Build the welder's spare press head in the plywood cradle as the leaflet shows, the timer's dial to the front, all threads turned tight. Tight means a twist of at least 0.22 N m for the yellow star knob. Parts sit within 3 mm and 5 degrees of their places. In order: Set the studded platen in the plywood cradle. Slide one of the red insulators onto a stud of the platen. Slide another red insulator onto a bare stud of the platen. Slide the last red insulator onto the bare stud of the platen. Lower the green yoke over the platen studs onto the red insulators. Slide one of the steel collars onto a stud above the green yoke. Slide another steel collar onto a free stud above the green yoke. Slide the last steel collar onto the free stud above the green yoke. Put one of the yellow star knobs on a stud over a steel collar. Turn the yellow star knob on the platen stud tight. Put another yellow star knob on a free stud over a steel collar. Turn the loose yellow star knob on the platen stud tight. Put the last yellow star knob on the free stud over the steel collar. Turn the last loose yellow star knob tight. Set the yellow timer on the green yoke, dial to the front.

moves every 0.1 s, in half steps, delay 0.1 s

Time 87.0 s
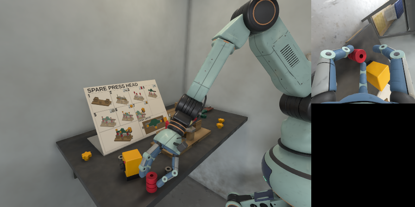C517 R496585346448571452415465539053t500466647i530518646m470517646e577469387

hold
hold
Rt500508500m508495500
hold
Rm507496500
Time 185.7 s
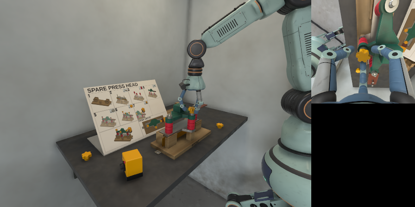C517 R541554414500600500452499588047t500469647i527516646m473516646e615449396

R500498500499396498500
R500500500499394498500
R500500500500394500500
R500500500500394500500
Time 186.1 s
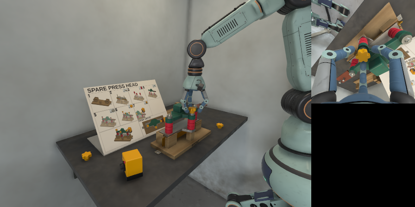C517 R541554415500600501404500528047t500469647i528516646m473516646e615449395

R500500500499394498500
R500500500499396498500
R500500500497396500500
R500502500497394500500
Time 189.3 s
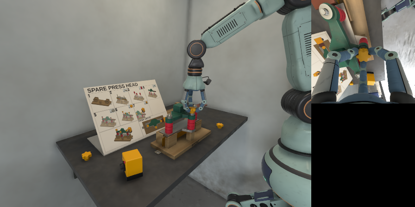C517 R541554415500600500490500401027t500479646i520511646m483511646e615449396

R500498497500604500500
R500498497500608500500
R500498497500606500500
R499498498501606502500
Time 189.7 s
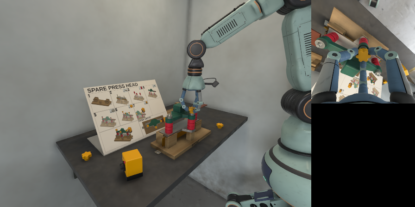C517 R541554415500600500423500436027t500478646i519511646m482510646e615449396

R499498498501608502500
R497498497500610500500
R497498497500608500500
R497498497501608502500
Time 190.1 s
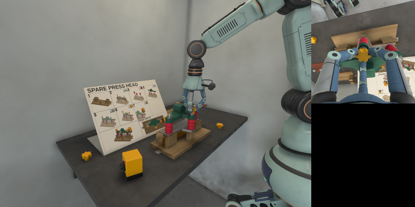C517 R541554415500600500401500511027t500478646i519511646m482510646e615449396

R497498497501608502500i469481477
R497498497500610500500
R497498497500610500500
R497498497501608502500
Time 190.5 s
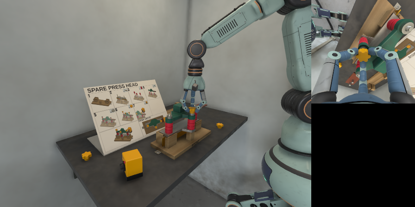C517 R541554415500600500440500580027t500479646i519511646m482511646e615449396

R496498498501608502500
R496498498501608502500
R496498498501610502500
R494498499501612502500i466483477m528477477
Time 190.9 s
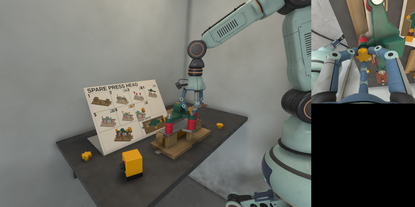C517 R542554415500600500515500599027t500479646i522508646m485514646e615449396

R493498501500600500500i464486476m526474477
R494498502500576500500i462489477m523472478
R494498502503550500500
R494500502503524500500i460491476m521470478
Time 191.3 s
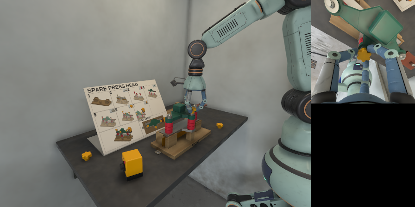C517 R541554414500600500571500570028t500479646i524505646m488516645e615449396

R497500503500508500500t501527485i460492476m521469478
Rt501527485i459492476m520468478
hold
R495498504t501527485i459493476m520467477
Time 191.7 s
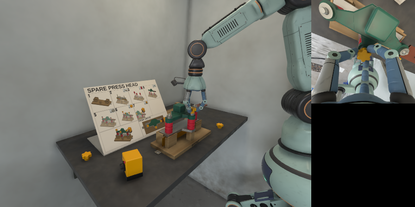C517 R541554414500600500575500566028t500479646i524506646m487516645e615449396

Rt500515494i477494490m515484490
Rt500501500i500499500m501500500
Rt500498500i502501500m499501500
Rt500496500i503502500m497501500
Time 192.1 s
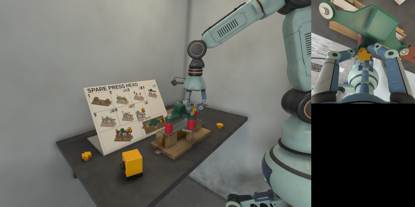C517 R541554414500600500575500566031t500478647i525507646m486518646e615449396

Rt500493500i505505500m491501500
Rt500492499i502506500m490501499
Rt500495500i500506500m489498500
Rm494497500
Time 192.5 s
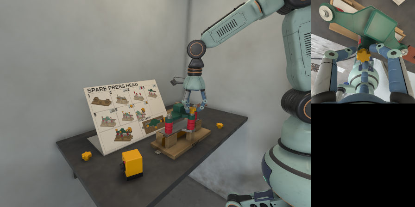C517 R541554415500600500575500566044t500470646i528512646m477519646e615449396

hold
Ri500501500m500499500
hold
hold
R500490500
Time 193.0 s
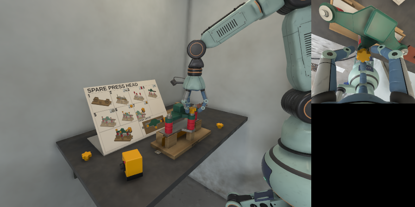C517 R541554415500600500575500566046t500469647i527515646m473516646e615449396

R499470498
R481458495500490500500
R453460490500474500500
R423472485500458500500
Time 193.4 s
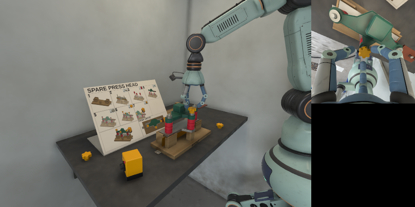C517 R536546413500600500569500572046t500469647i527515646m473516646e614449395

R404486483500446500500
R396502487500436500500
R395514495500428500500
R405528511498424501500
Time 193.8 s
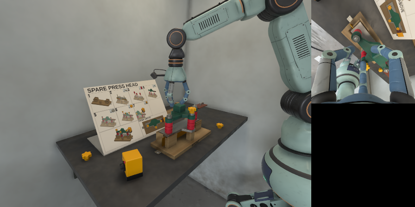C517 R515546411500600501530499596046t500469647i527515646m473516646e597457397

R415540523498420501500
R433544532498428501500
R450544533498436501500
R464536529500450503500
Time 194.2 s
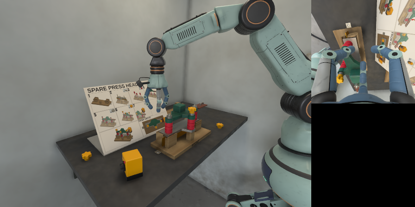C517 R499555417501600500476500597046t500469647i527515646m473516646e581467401

R477528522501464502500
R486518514500476500500
R494508508
hold
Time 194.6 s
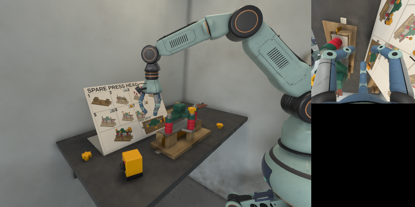C517 R496559420500600500457500590046t500469647i527515646m473516646e577471403

hold
hold
B501501500
B502505500
B503510500
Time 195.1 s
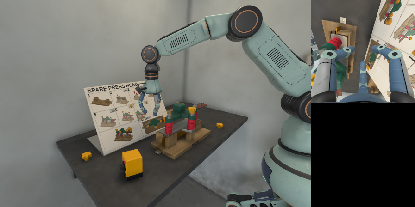C517 R496559420500600500458500591046t500469647i527515646m473516646e577471402

B505516500
B506520500
B507524500
B509528500
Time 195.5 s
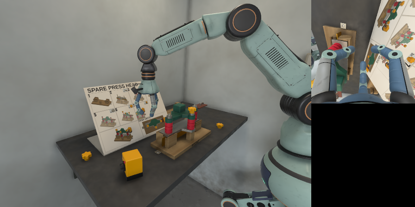C517 R490559415500600500458500591046t500469647i527515646m473516646e571471396

B510532500
B511534500
B511535500
B512536500
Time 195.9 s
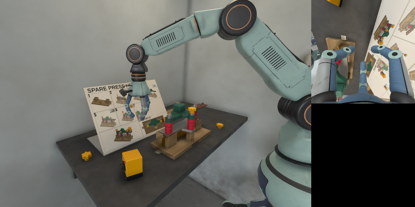C517 R480559404500600500458500591046t500469647i527515646m473516646e560471385

B512537500
B511537500
B511536499
B510533499
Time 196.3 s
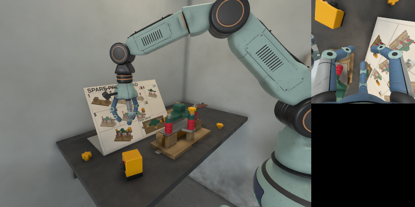C517 R468559392500600500458500591046t500469647i527515646m473516646e548471373

B510530500
B509526500
B507522500
B505518500
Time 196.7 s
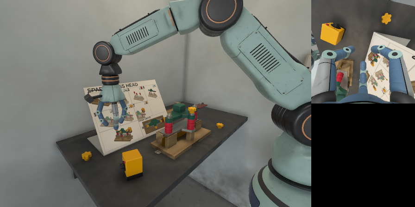C517 R459559383500600500458500591046t500469647i527515646m473516646e540471365

B504513500
B503508500
hold
hold
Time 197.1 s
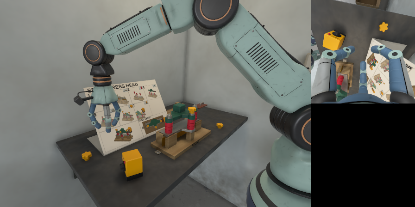C517 R455559379500600500458500591046t500469647i527515646m473516646e537471362

hold
hold
hold
R484510503500486500500
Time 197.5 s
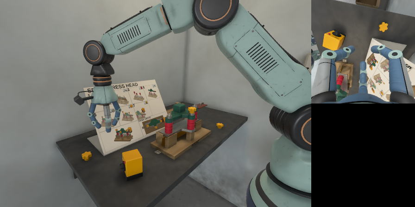C517 R455559379500600500458500591046t500469647i527515646m473516646e537471362

R467520504500472500500
R448530506500458500500
R435536509500446500500
R426544511498438501500
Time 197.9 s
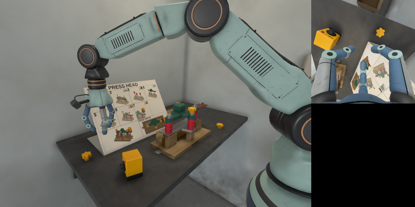C517 R447563380500600500437500578046t500469647i527515646m473516646e528481363

R426552511498436501500
R444556507500450500500
R464554504501470502500
R483544501500486503500
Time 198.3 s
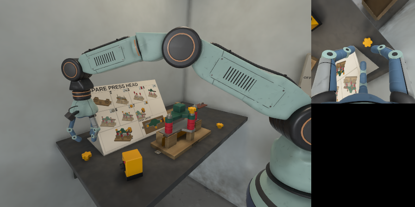C517 R434575382501600500411501546046t500469647i527515646m473516646e516499364

R496530501
R501516502500498500500
R500506500
hold
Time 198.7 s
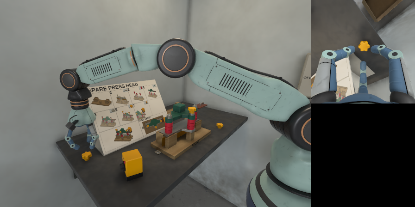C517 R432580382500600500409501542046t500469647i527515646m473516646e516501365

R500500500
hold
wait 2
R499516498501502502500
R496532498
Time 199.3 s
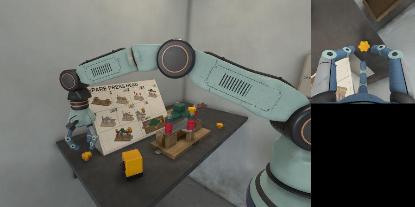C517 R432581382500600500410500543046t500469647i527515646m473516646e516501365

R496540498500502500500
R499540498
R500536500
R500526500
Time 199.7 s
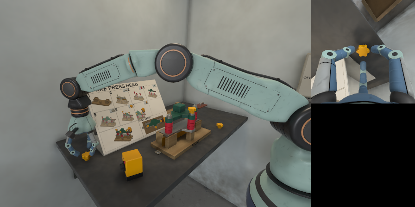C517 R432589382500600500410500544046t500469647i527515646m473516646e514505365

R500512500
R500504500
hold
hold
Rt500505500i496498500m503498500
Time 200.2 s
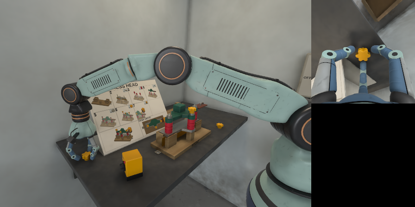C517 R432592382500600500410500544046t500469647i527515646m473516646e514505365

hold
Rt500505500i496498500
Rt500505500i496498500m503498500
Rt500505500i496498500
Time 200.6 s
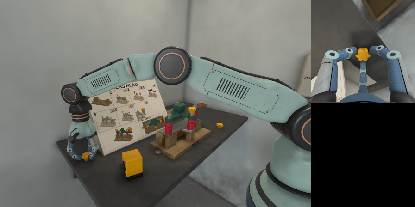C517 R432592382500600500410500544036t500475647i523512646m476514646e514505365

Rt500505500i496498500m503498500
Rt500499500i500501500m503498501
Rt500499500i501500500m503498501
Rm504498500
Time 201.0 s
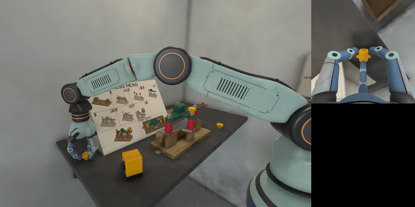C517 R432592382500600500410500544033t500476647i522513647m479512647e514505365

Rt500506498i493496497m506496497
Rt500515494i482490491m516491491
Rt500522490i474485485m524486485
R500496500
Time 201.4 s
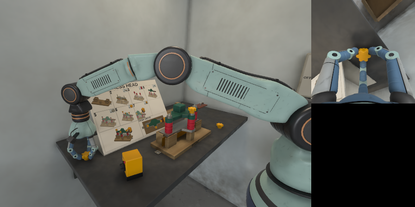C517 R432592382500600500410500544028t500479646i520511646m482511646e514505365

R502484499
R504468499500496500500t500519490
R513448494500486500500
R523432487500474500500
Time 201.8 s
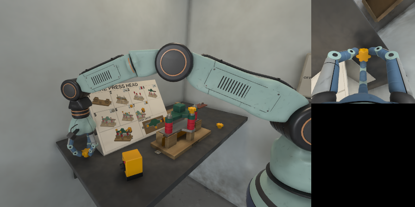C517 R433585382500600500408500540028t500479646i520512646m482511646e516501364

R539418478500456500500
R552416472500444500500
R562416478499434498500t500520490i474485485m525486485
R572420487499426498500t500523488i471483482m528484482
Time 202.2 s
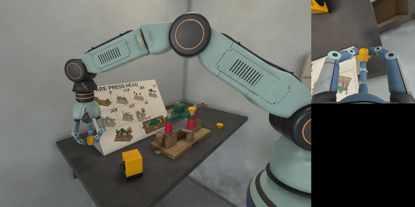C517 R443567377499600500400499501028t500479646i520512646m482511646e527482361

R581430504499422498500t500525485i469481478m530482478
R588438516500422497500t500526485i467480477m532481477
R590448524500420497500
R592454533499418498500
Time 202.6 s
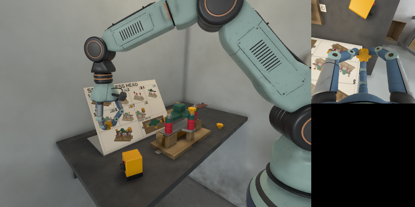C517 R462554379499600501417500445027t500480646i519512646m482511646e544465361

R593460538499418498500
R594464542500418497500
R594468545500420497500
R593470548499422498500
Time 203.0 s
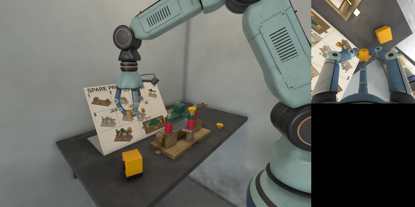C517 R482546388499600500464500407027t500480646i519512646m482511646e560455361

R593472548499422498500
R593472548500420497500
R593472548502420499500
R591474547502422499500
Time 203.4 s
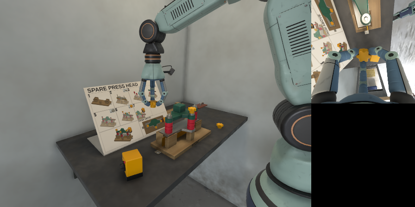C517 R502539399499600500521500402027t500480646i519512646m482511646e575450357

R579494539500432497500
R559514531500448497500
R532526517500470500500
R512528505t500524487i470482480m529483480
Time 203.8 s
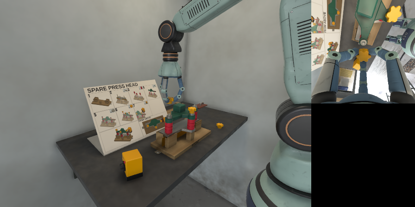C517 R515541405499600500557500418027t500480646i519512646m482511646e580448355

R501518502502498499500t500518491i476485486m523487486
R498508501
hold
R500500500
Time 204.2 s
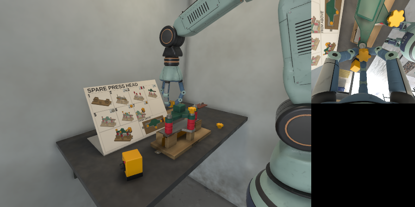C517 R515543406500600500558500418027t500479646i520512646m482511646e579448356

hold
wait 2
R497514500500496500500
R494528499500492500500
R494530499500492500500
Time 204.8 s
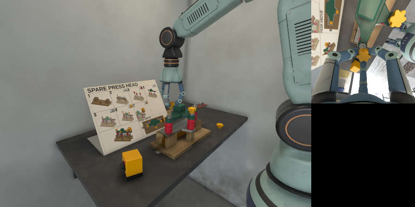C517 R515547406500600500560500420027t500479646i520512646m482511646e578449357

R496526498500494500500
R497520497500496500500
R497514500
R500510500
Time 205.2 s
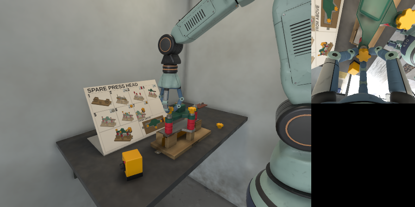C517 R514551405500600501562500422027t500479646i520512646m482511646e576449358

R500508500
R500506500
R500502500500504500500
R500500500500524500500t500521489i472483482m526485484
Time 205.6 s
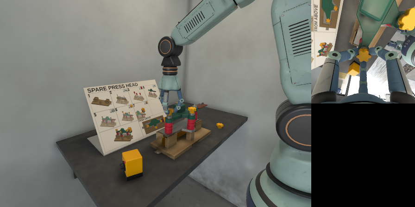C517 R514552405500600501562501421028t500479646i520512646m482511646e576449358

R500502500500550500500t500520490i473484484m525486485
R500502500500576500500t500519491i475486485m523487487
R503500500500594500500t500520490i473485484m524486485
R503500500500600500500t500523488i470483481m527484482
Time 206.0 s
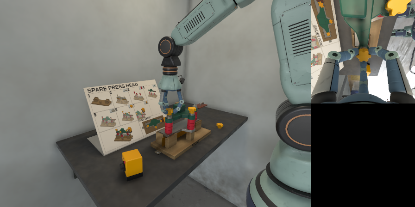C517 R514552406500600500514501401027t500479646i520512646m482511646e576449358

R502502499499600498500t500525486i468481478m530482479
R502502499499602498500t500526485i467481476m531482478
R502500499502602499500
R502500496502604499500
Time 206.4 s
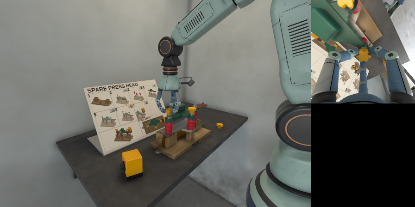C517 R515552406500600500442500418027t500480646i519512646m482511646e576449358

R502500496500602500500
R502500496500602500500
R502500496500604500500
R501500494500602500500
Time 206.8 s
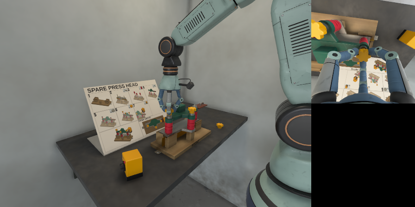C517 R515552405500600500402500481027t500480646i519512646m481511646e576449358

R499500496499602498500
R499500496499602498500
R499500496500602500500
R499500496500600500500
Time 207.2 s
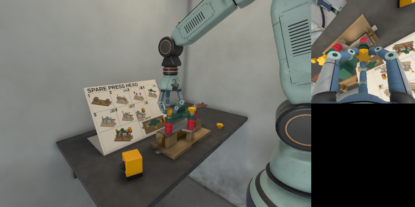C517 R515552405500600499416500555027t500480646i519512646m481511646e576449358

R498500494500600500500
R496500495500604500500
R496500495500600500500
R497500497500602500500
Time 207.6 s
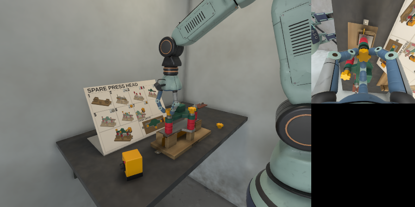C517 R515552405499600499476501597027t500480645i519512646m481511646e576449358

R496500498500602500500
R496500498500602500500
R496500498502602499500
R496500498502602499500i468479476m532482477
